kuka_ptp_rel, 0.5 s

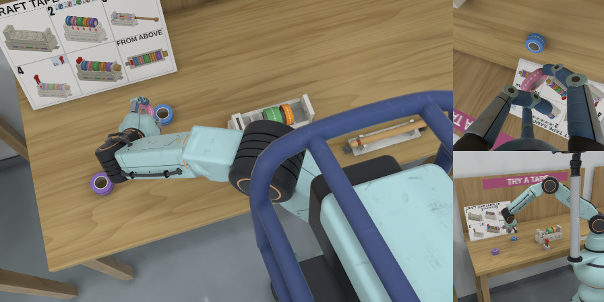R joints -55 44 84 -62 59 29, 482 400 142, 63 -30 -71, 42 91 -1, 51, tips 0 28 103, 34 15 149, -32 14 149. Torso joints 292. Base. Camera -21 364 1189, 32 -11 -94, -29 -96 1

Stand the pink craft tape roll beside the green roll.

PTP_REL {A1 3.33, A2 -4.70, A3 4.85, A4 8.08, A5 9.08, A6 -19.69}
GRIP(36.3)
